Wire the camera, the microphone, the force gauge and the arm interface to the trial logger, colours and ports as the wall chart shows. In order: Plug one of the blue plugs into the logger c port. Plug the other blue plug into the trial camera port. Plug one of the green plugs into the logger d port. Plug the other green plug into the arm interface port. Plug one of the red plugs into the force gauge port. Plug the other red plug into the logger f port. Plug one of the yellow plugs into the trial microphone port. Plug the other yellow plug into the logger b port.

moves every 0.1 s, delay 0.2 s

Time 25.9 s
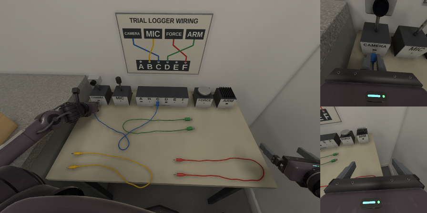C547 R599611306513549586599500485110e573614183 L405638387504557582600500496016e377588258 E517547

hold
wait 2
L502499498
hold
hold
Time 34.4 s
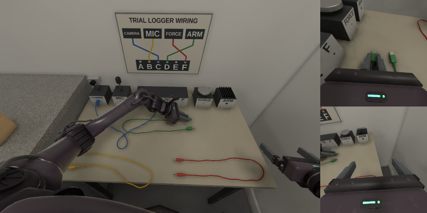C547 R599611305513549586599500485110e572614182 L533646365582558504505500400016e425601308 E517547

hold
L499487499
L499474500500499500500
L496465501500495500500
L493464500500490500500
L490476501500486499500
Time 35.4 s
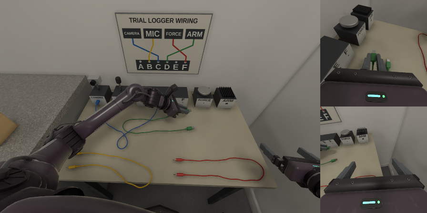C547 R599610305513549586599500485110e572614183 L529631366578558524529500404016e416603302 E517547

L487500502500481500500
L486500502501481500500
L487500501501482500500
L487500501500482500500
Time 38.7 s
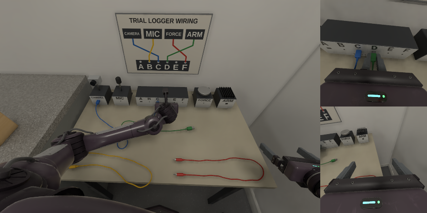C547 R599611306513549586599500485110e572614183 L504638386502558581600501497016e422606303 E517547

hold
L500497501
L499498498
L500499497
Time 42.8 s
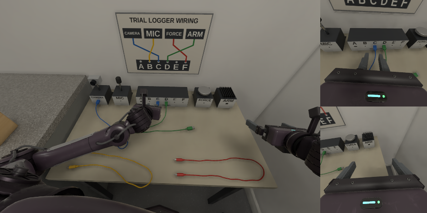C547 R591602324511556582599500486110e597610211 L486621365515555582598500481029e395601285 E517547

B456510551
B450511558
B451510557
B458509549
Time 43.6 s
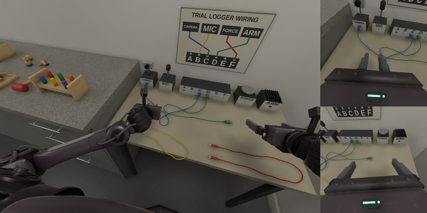C547 R591601325512556582599499486110e598611213 L487621366516555582598500481029e397602288 E517547

hold
hold
hold
hold
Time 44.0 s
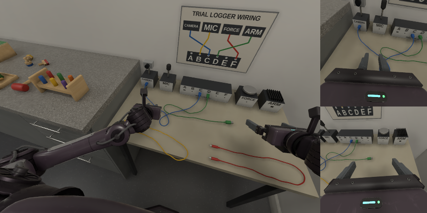C547 R591602324511556582599500486110e596610211 L486621365515555582598500481029e395601285 E517547

hold
L500500500
hold
R499499499500500500496
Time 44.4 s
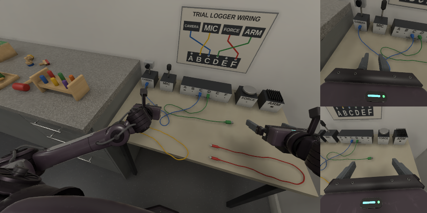C547 R591602324512556582599500486110e597610211 L486621365515555582598500481029e395601286 E517547

R498501501500503500500
R497504505500507500490
R496507510500511500500
R495509513500515500493
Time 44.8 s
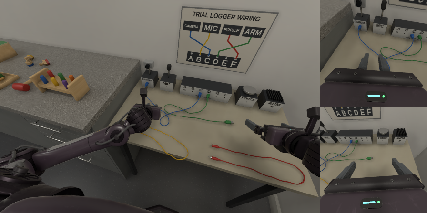C547 R590603326516556581598500482100e596611213 L486621365515555582598500481029e395601286 E517547

R493510515500517500500
R492511515500517500493
R493512514499517501500
R494512513499518501492
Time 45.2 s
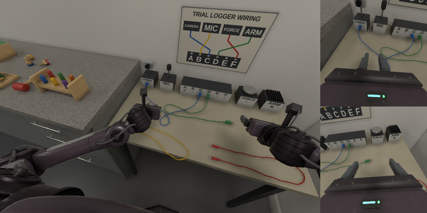C547 R588607332535556575591500458086e597611219 L486621365515555582598500481029e395601286 E517547

R494512513500518500500
R494512513500518500493
R493512514500518501500
R492512514500517501493
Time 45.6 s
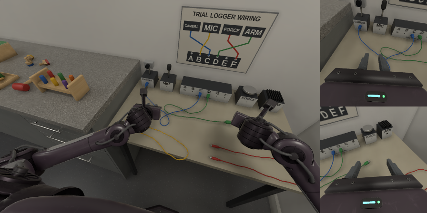C547 R585613338553558562576500435071e603604233 L486621365515555582598500481029e395601286 E517547

R492511513499517500500
R491511513499517500493
R491512513500518501500
R492512513500518501493
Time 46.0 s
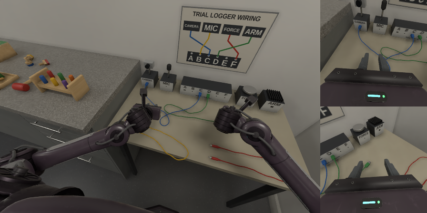C547 R582619345568558545556499417057e596603250 L486621365515555582598500481029e395601286 E517547

R492512513500517501500
R491511513500517501493
R491511512500517501500
R491511512500518500493
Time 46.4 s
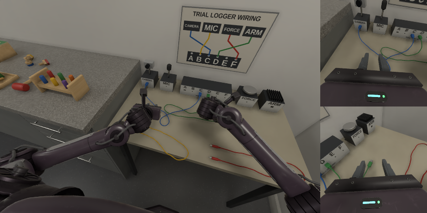C547 R578624351577559525531500405043e586601263 L486621365515555582598500481029e395601286 E517547

R491512512500518500500
R492513513500517501495
R495514511501515501500
R499515508501512501500
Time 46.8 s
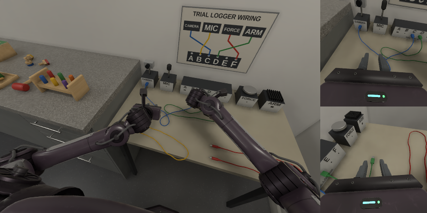C547 R575630357580560503504499400031e572596276 L486621365515555582598500481029e395601285 E517547

R503513504500508501500
R505509500
R505505498501501500500
R503502498
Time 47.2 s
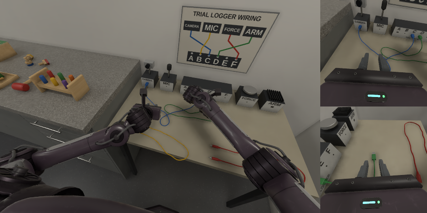C547 R575636360579560492490499400031e565593280 L486621365516555582598500481029e395601285 E517547

hold
hold
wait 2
R501500498
R502500497
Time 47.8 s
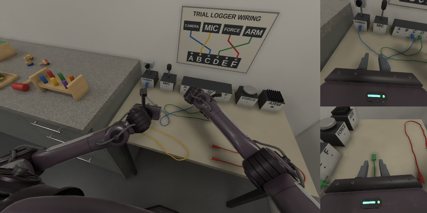C547 R576636360580560492490500400031e565593280 L486621365516555582598500481029e395601285 E517547

hold
hold
hold
R509505498
R518511497
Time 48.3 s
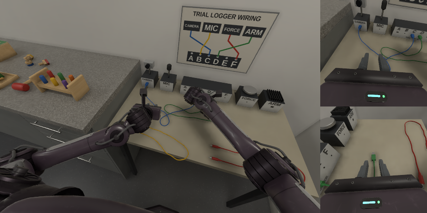C547 R576637359580560492490500400031e566593280 L486621365516555582598500481029e395601285 E517547

R523515495
R523516495
R518516496
R511513498
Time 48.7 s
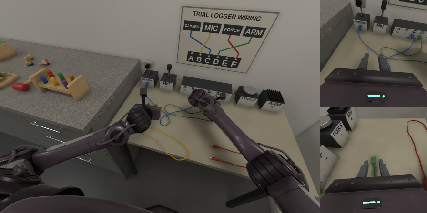C547 R583642358580560492490500400031e570595278 L486621365516555582598500481029e395601285 E517547

R505506499
R502501499
hold
R501499498500499501469
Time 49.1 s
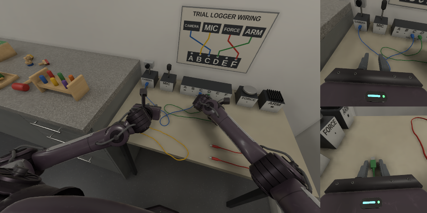C547 R587647358580560492490500400031e570595277 L486621365516555582598500481029e395601285 E517547

hold
R501499498500500500500
hold
hold
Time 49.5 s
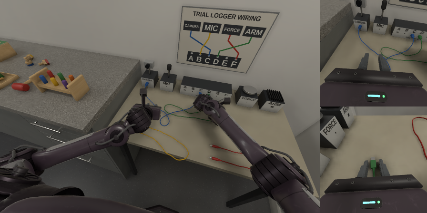C547 R588647358579561493491500400031e570595277 L486621365516555582598500481029e395601285 E517547

hold
hold
hold
hold
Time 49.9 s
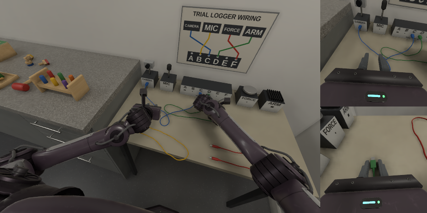C547 R588646358579560493491500400017e570595277 L486621365516555582598500481029e395601285 E517547

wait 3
R500487499
R502474499500499500500
R509465499500495500500
R518464498500490500500
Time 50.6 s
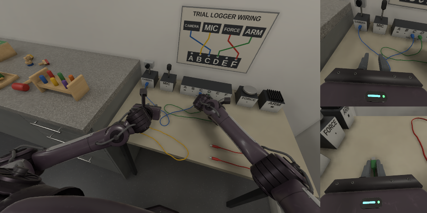C547 R588643358579560493491500400016e572595277 L486621365516555582598500481029e395601285 E517547

R525476499500485500500
R529492500500483500500
R530499500500482500500
R529500501500481500500
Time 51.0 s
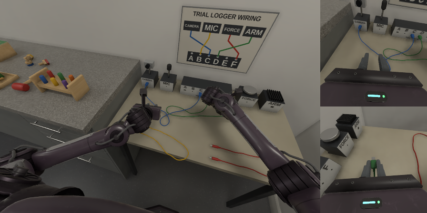C547 R596631358579561507509500400016e585596269 L486621365516555582598500481029e395601285 E517547

R528500500500481500500
R528500500500481500500
R529500500500481500500
R528500500500481500500
